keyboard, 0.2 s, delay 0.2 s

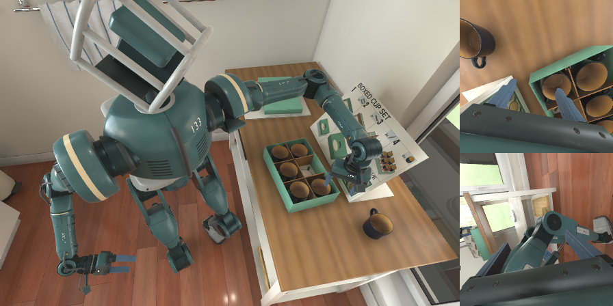R -405 1008 228, 86 50 11, -48 86 -13, 110. L 391 723 419, -1 100 -1, -92 0 40, 78. Base. Camera 1616, 0 78 62, 100 0 0

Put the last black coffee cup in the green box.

L> d34 f4 s28 q5 z25
